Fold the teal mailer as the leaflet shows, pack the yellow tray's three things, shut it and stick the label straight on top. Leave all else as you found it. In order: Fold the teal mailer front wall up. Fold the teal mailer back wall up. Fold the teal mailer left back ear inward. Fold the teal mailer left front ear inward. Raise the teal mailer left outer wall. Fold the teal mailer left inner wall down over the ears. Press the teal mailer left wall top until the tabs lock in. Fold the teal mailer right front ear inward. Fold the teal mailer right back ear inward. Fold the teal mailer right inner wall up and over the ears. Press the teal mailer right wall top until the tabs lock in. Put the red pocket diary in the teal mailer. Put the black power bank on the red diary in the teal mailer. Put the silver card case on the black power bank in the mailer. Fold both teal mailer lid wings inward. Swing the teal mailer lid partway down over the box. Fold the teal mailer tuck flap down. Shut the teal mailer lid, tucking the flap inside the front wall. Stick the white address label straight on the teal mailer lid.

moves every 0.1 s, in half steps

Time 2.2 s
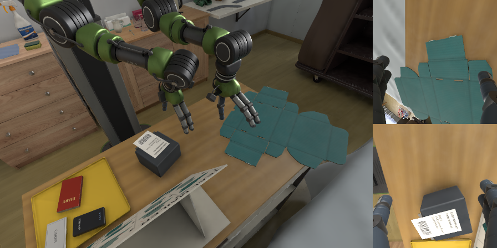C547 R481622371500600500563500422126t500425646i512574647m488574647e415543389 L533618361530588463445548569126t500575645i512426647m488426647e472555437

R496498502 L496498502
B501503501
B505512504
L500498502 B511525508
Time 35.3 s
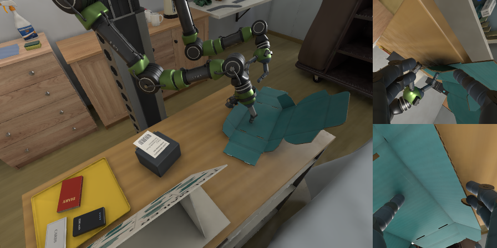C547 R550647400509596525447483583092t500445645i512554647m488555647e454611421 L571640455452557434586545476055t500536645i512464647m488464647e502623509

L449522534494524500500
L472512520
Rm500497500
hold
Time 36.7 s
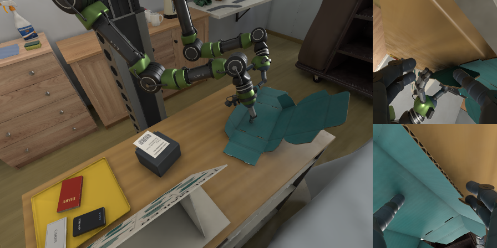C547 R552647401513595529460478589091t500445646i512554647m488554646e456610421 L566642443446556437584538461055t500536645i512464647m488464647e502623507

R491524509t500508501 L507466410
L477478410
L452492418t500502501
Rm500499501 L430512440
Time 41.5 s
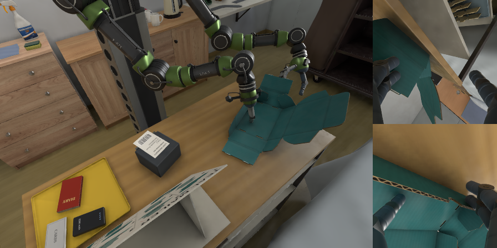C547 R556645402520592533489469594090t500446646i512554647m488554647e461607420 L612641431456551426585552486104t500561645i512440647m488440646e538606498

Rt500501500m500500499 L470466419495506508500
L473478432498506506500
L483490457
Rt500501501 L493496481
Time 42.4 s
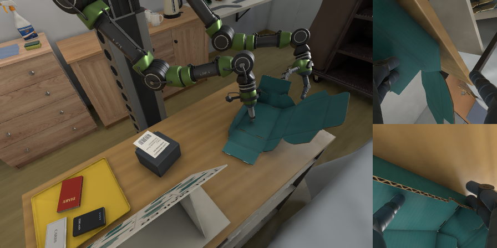C547 R556645402520592533489469594091t500446645i512554647m488554647e461607420 L608638420452549427582554483105t500561645i512440647m488439646e539605493

L478498448500502506500
Rt500500501 L469500431501500510500m500501501
L464506427501498514500
L461510433503494516500m500502501
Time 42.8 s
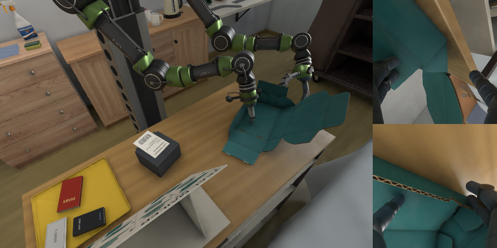C547 R556645402520592533489469594092t500446645i512554647m488555647e461606420 L603638410450546427579559483105t500561645i512440647m488439647e539604489

Rt500499501m500499500 L461510439503492516500
L460510447
L457508457i500501500m500500499
L455500482498502494500
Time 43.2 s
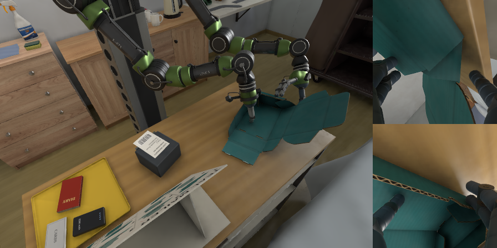C547 R556645402519592533489469594092t500445646i512554647m488555647e461607420 L598639403449543426575564485105t500561645i512438646m488440647e536604485

L453490510495506484500
L452488528494510479500i500502500m500499500
L451488536494510479500
Rm500498500 L453492536493510483500
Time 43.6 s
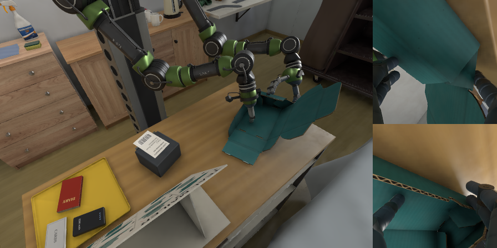C547 R556645402519592533489469594092t500445646i512554647m488555647e461607420 L590637406450546427581555479107t500563645i512439646m488439646e529610489

Rm500498499 L455498533495510484500i500502501
L462512523500504478500t500498501
L471524512504498470500t500497501
L476530504509494465500
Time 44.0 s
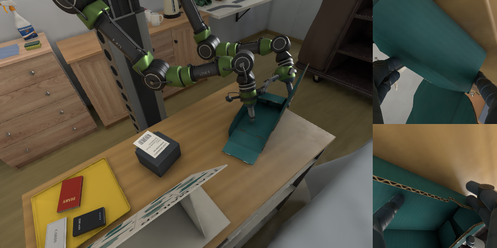C547 R556645402519592533490469594091t500445646i512554647m488554646e461606420 L585638409455552428587544478107t500564645i512441647m488439646e521615493

Rt500499501 L480528498513496463500t500495501
L484526501513502461500
L488526503513510463500t500494501i500499500
Rm500499501 L489526507511516465500
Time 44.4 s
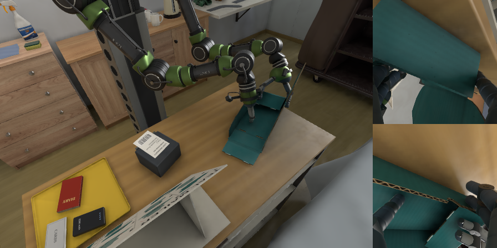C547 R556645402519592533490469594091t500445646i512554647m488554646e461606420 L584642409467565432594525478106t500563645i512441647m488439646e514618494

L493526509512516469500t500494502
Rt500498500 L497522514524500480500t500494502
L501516516537480491500
L505514518546464498500
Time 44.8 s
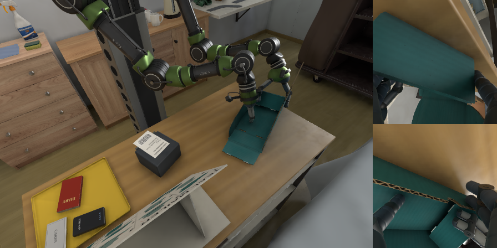C547 R556645402519592533490468594091t500446645i512554647m488554647e461606420 L584645411475577442597518482106t500563646i512439647m488439646e512619494

L506510521548456500500t500494501
L508506521548452502500
L508504521546450502500t500497500
L506504521540448501500t500503499
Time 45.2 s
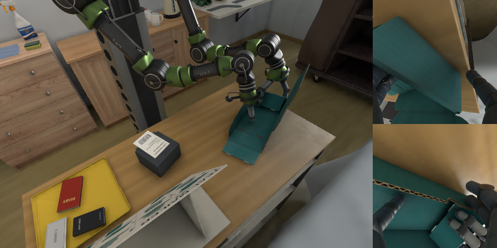C547 R556645402519592533490468594091t500445645i512554647m488554647e461606420 L586646415487590459597520514102t500557646i512437646m488439646e512617489

Rt500497501 L502504522534444499500t500504499i500503501
L500502524528440498500
L496504526524438498500i500505501
Rm500499500 L494504526520436496500t500501500i500506501
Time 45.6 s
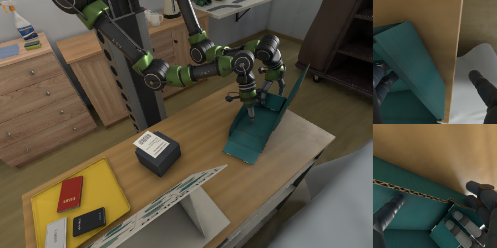C547 R556645402520592533490468594091t500445646i512554647m488554647e461606420 L586647419498596471588516544106t500561646i512436646m488439646e512616484

L490504523518436495500i500507501
Rt500497500 L488502523519436493500i500507501
L486502521516442495500i500507501
L491502515512460495500i500507502
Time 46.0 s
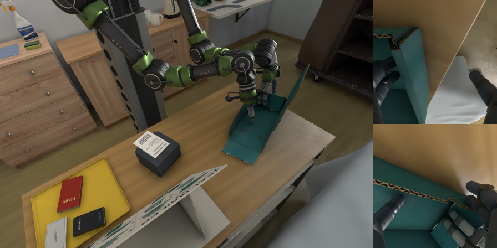C547 R556645402520592533490468594091t500445645i512554647m488554647e461606420 L584647423510598483564507576105t500561646i512439646m488439646e512615481

hold
L500502502504492498500
hold
hold
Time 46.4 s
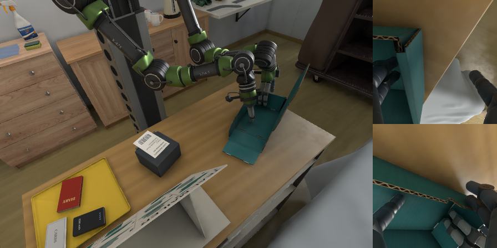C547 R556645402520592533490468594091t500445645i512554647m488554647e461606420 L584647424512598486560504580104t500561646i512440647m488439646e512615480

R492526505 L500502500t500499500i500499500m500502500
Rt500496500m500499499 Lt500479500m500519501
L500502500500500500500t500466501m500524502
Lt500473502i500509500m500523501
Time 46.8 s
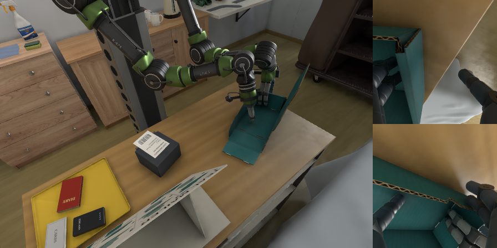C547 R556645402519592533490468594091t500445645i512554647m488554646e461606420 L584647424512598486560504580076t500538647i512439647m488450648e512615480

Rm500499500 Lt500479501i500523502m500523499
Lt500480499i500524501m500523498
Lt500479498i500521500m500523497
Rt500495501 Li500520499m500523497
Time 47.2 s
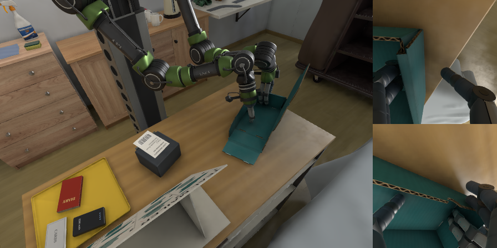C547 R556645402520592533490468594091t500446645i512554647m488554646e461606420 L583648423512598486560504580036t500515646i512460648m488463648e512615480

Rm500499501 Li500521498m500523496
Li500522496m500522495
Li500522495m500522495
Li500522494m500520495
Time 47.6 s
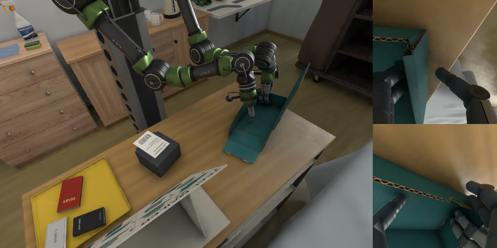C547 R556645402520592533489468594089t500448646i512554647m488556647e461606420 L583648423512598486560504580019t500510646i512473648m488473647e512615480

Rt500492499m500497500 Li500521494
Rt500490499 Li500520494
Rm500496501
Rt500488499 L502496502498498498500t500497499i500504499m500504499
Rt500488498m500495500 L495500492494498494500t500488494i500511496m500511496
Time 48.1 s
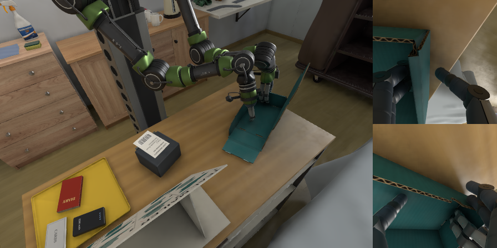C547 R556645402520592534489468594089t500449646i512554647m488556647e461606420 L583648423512598485559505580016t500508645i512475647m488475647e511615480

Rt500487498 L487502483489498491500t500478487i500520493m500520493
Rt500487498m500495500 L484504477487500491500t500474482i500527489m500527489
Rt500487498 L486504479486500495500t500480486
L489502483488500501500t500479486i500522492m500522491
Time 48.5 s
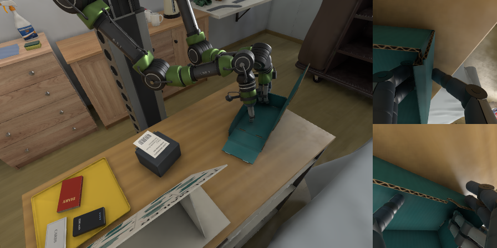C547 R556645403519592534490468594091t500445645i512554647m488552647e461606420 L582648421516597480559507580003t500501641i512481645m488482646e509616482

Rt500489499 L493500489488500505500i500520492m500521491
Rt500491499m500499500 L494500494487500507500
R496520502 L496500496487502507500
R498506498512500501500t500492500m500501500 L496500496490502505500
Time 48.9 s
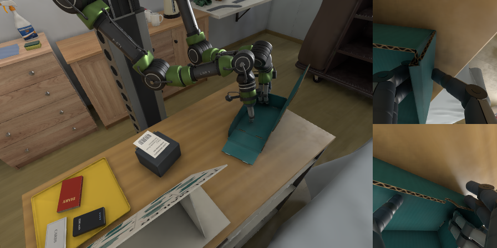C547 R556645402519592533491468594093t500443645i512554647m488551647e461606420 L581649420514595473558514580002t500501641i512482645m488482646e509617483

R503488490514502499500 L494502494
R509464485516502495500t500494500m500502500 L494502496498500502500
R514442481517504491500t500496500 L494502498502500500500
R518424479515504489500t500501500 L496502502504500498500
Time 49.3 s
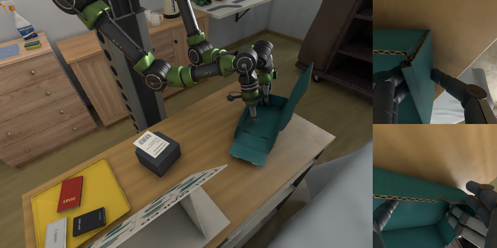C547 R557642400521590539491462592100t500437645i512554647m488553647e462605417 L581649419512595471559517579002t500500640i512480646m488482646e509617483

R513430483513504491500t500506501m500501500 L494506504i500523491
R507458491t500507501
Rt500506501
Rt500504500
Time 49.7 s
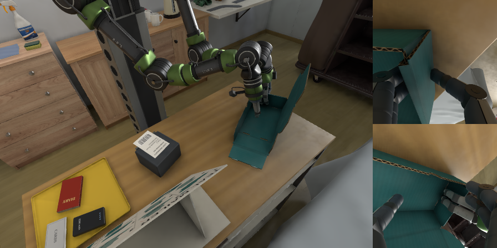C547 R559633398525587543491458590093t500443646i512554647m488554647e465603415 L581649419513595472559515580002t500500640i512480646m488482646e509617483

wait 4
R500498502
hold
hold
R519492493514516501500t500508500i500493500m500493500 Lt500481488
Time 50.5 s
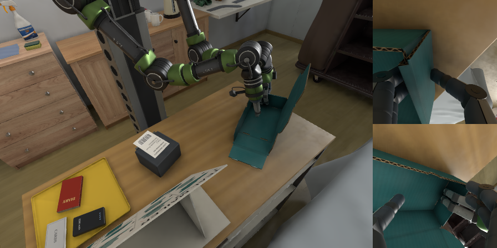C547 R559633398525587543491457590091t500445646i512554647m488554647e465603415 L581649419513595472559515580002t500500640i512480646m488482646e509617483

R537484489528532502500t500512500i500489500m500489500
R554476482540544503500t500512500i500489500m500489500
R558474482544548503500t500511500i500489500m500489500
R558472482544550503500t500512500i500488500m500488500
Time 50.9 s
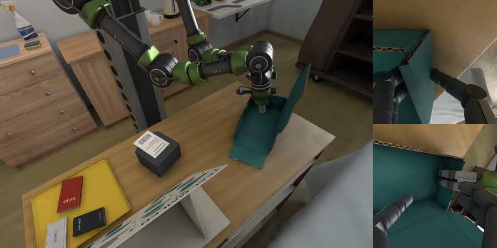C547 R568629396535576554512439578065t500459646i512541647m488541647e471596410 L581649419513595472559515580002t500500640i512480646m488482646e509617483

R557472484544550503500t500512500i500488500m500488500
R555474490542546501500t500512500i500488500m500488500
R554480502538540501500t500512500i500488500m500488500
R552488522532530499500t500504499i500496499m500496499 L498508502
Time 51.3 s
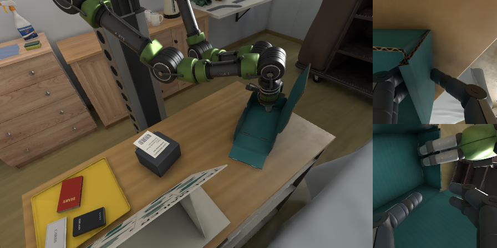C547 R578625395549563560531423556036t500474646i512527647m488527647e476588405 L581649419513595472559515580002t500500640i512480646m488482646e509617483

R553496542526522498500t500515496i500488497m500488497 L498510502
R553504562520512496500t500503499i500497499m500497499 L498512502
R550510576517506493500t500513496i500490498m500490498 L498516502
R550514582515502493500t500496502i500501501m500500501 L498520502
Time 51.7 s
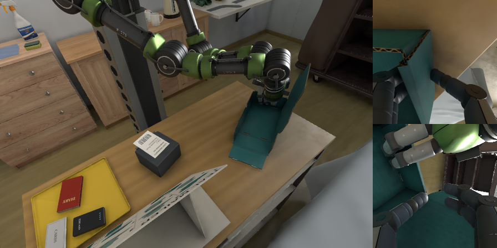C547 R587625405555555563532416544019t500483643i512520645m488520645e481583406 L581649419513595472559515579002t500500640i512480646m488481646e509617483

R546518580513500493500t500504500i500497500m500497500 L498522502
R535522561508500495500t500493503i500503502m500503502 Lt500482489i500524490m500522490
R523528538506500496500i500502501m500502501 L498522502t500481488i500524491
R511532517t500495501
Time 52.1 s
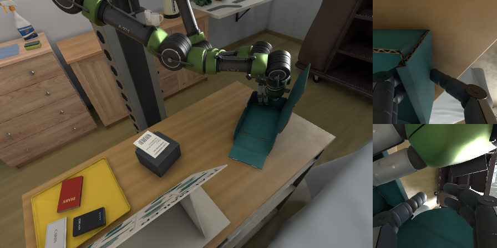C547 R593629415556550566530413540026t500478646i512521647m488521647e484579410 L581649419513595471559516579002t500499639i512479646m488481646e509617484

R502532502
R496532496
R494538496t500495501
R494542494t500490503
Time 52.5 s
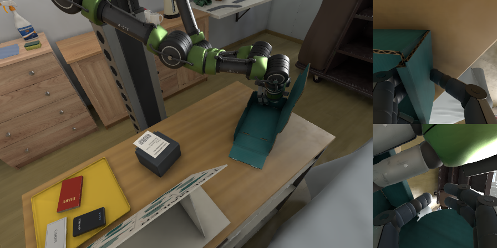C547 R593632414556550566530413540015t500489641i512522647m488521647e485577409 L581649419513595471559516579002t500499639i512479646m488481646e509617483

R494546494t500485505
R494550494500500500500t500480506
R494552496t500474508
R494548498t500468509
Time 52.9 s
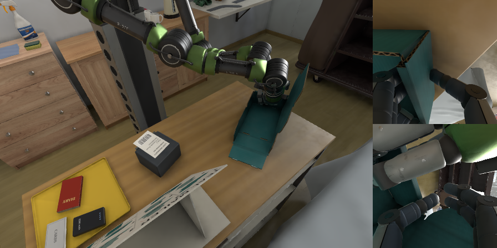C547 R592635413557550565530413540006t500498638i512522647m488521647e486575408 L581649419514595472559516580002t500499639i512479646m488481646e509617483

R496544500502500500500t500462510
Rt500456510
R496540502t500451510
Rt500447509
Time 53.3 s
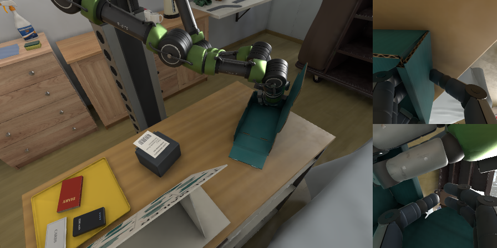C547 R593635413557550565529413540008t500497638i512522647m488521647e486575408 L581650419514595472558515580002t500499639i512479646m488481646e509617483

Rt500447509
hold
hold
L498520500506502498500
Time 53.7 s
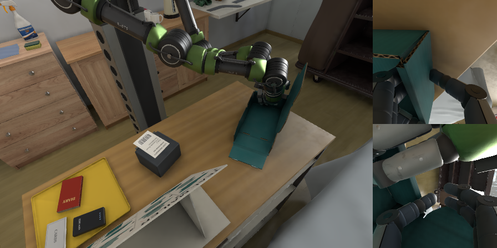C547 R593634413557550565529413540010t500494640i512522647m488521647e486575408 L581649419514595472558515580002t500499639i512479646m488481646e509617483

L496520498512502497500
L496520498517502493500
L496522498519502493500
L496522498512502497500
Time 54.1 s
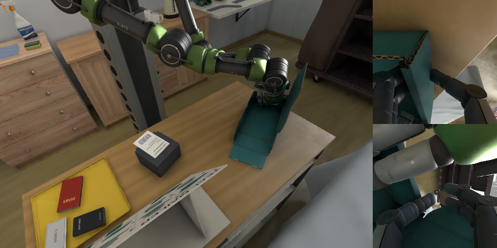C547 R593634413557550565529413541011t500494640i512522647m488521647e486575408 L581649419518596478559508580002t500499639i512479646m488481646e509616482

L498522500502500502500
L498522502493502508500
L500520502489502509500
L498520502491502507500
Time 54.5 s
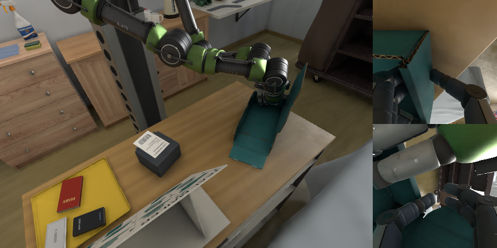C547 R593634413557550565529413541011t500494640i512522647m488521647e486575408 L581649419516595475559512580002t500499639i512479646m488481646e509616482

hold
hold
hold
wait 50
L498518500506502500500
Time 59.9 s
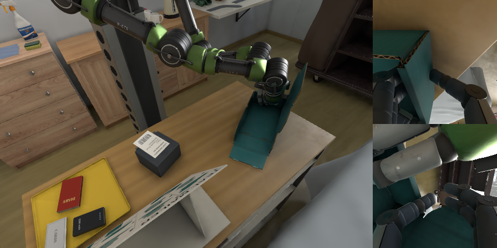C547 R593634413557550565530413541011t500494640i512522647m488521647e486575408 L581649419515595472559515580002t500499639i512479646m488481646e509617483

L498518500510502499500t500486493i500521492m500519492
L496518500512502497500t500490496i500518494m500516494
L496520500512502497500t500492497i500515495m500514495
Lt500493498i500514496m500512496
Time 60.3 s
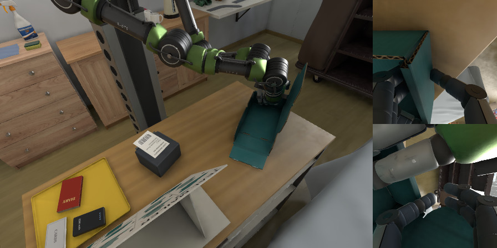C547 R593634413557550565529413541011t500494640i512522647m488521647e486575408 L581649419517596476559509580003t500500640i512479646m488481646e509616482

L498520500t500494498i500513496m500511496
Li500512496m500510496
Lt500494499i500511497m500509497
Lt500495499
Li500510497m500508497
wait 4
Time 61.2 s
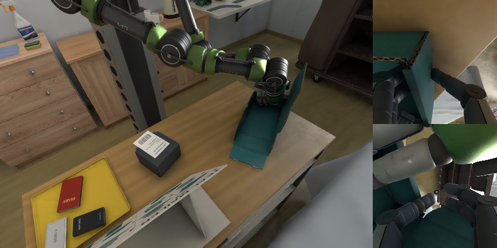C547 R593634413557550565529413541011t500493640i512522647m488521647e486575408 L581649419517596477559509580004t500501642i512479646m488481646e509616482

R494552502500502498500 Lm500507498
R494556502498506496500 Li500509498
R494558502498506496500
R494560502500504498500 Lt500494497
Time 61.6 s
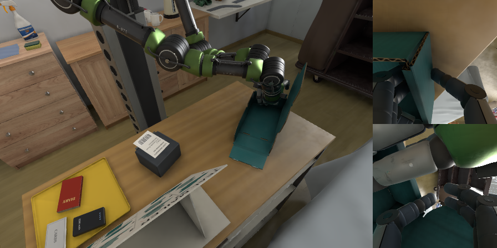C547 R593634413561550562528414542011t500494640i512522647m488521647e483580410 L581649419517596477559508580004t500501642i512479646m488481646e509616482

R494562502
hold
hold
hold
R508508497500500502500t500453509i500497500m500497500 L508506497500500502500
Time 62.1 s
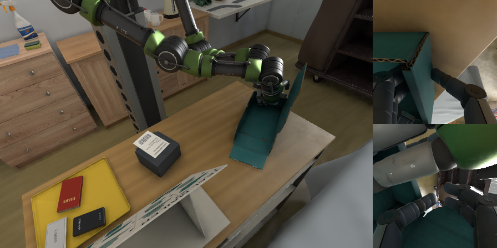C547 R593634413561550561528414542010t500494640i512522647m488521647e483582410 L581649419517596477559508580004t500501641i512478646m488481646e509616482

hold
hold
Rm500499500 L504508498
hold
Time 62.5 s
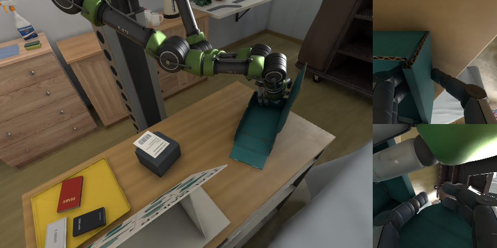C547 R594631412561551561529414543019t500482645i512519647m488519647e483581410 L581649419517596477559509580004t500501641i512478646m488481646e509616482

R494520500504498500500t500457500i500507500m500507500 Lt500487492i500515495m500513495
R492508499506496502500t500450497i500516500m500516500 Lt500479485i500523491m500521491
R488496497508494505500t500451496i500516500m500516500 Lt500478485i500524491m500522491
R481488492509492507500t500456496 Li500524490
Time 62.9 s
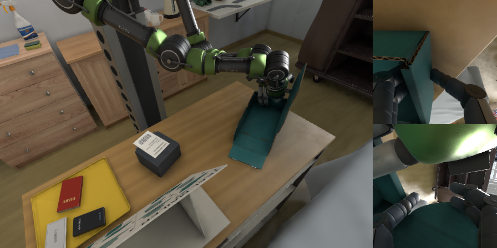C547 R595629413561549563528413541045t500469646i512531647m488531647e484580410 L581650419516596477559510580002t500499640i512479646m488481646e509616482

R466490475505492508500
R451492454501494508500 L500506502502500498500t500480486m500523490
R433498435493496508500t500473497
R421502428488494503500t500488499 L498506504502502498500
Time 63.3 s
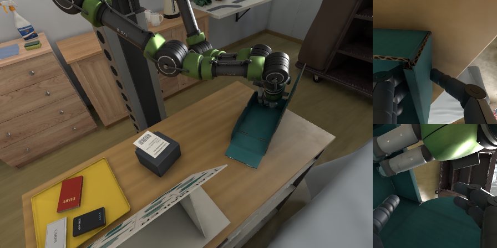C547 R588627407556551565530414541081t500437644i512535647m488535647e481583407 L582650418516596477559509580002t500499640i512479646m488480646e509617482

R413496433482490497500t500519502 L495506508500506500500
R404506444479486492500t500526502 L493506511500508500500
R397512456477482488500t500522501 L493504517498512502500
R395516460475480486500 L491504517498512502500
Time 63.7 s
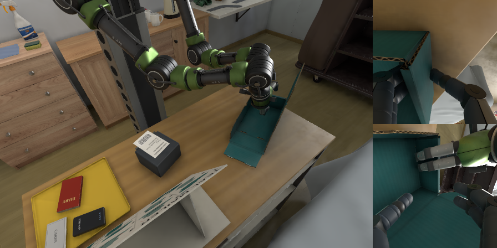C547 R572628396553557563523419554059t500460645i512536647m488536647e470595405 L581650420514596475563511577002t500499640i512479646m488481646e508617484

R395518462475480484500t500505500 L491504517498514502500
R397518462475478484500 L491504515498514502500
R397520462475478484500 L491504517498516502500
R397518464475478484500 L493504517498514502500
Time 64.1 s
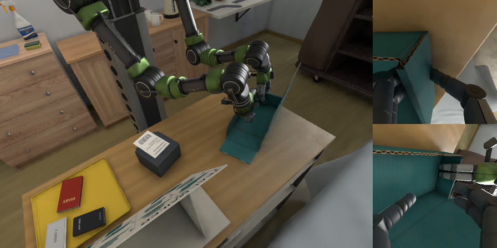C547 R555631389551561560508427567056t500462645i512536647m488536647e456607407 L580650422511595472569513572002t500499640i512478646m488481646e506619487

R412516471479482486500 L493504515498512502500
R445510484
R475504492
hold
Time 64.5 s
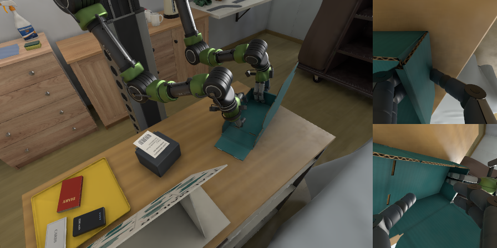C547 R545632386551563559500432573056t500462645i512536647m488536647e447612409 L579650424509595471571514569002t500499640i512479646m488481646e505619489

hold
hold
R473506482494492498500 L498506502
R447514462489486493500 L498510502
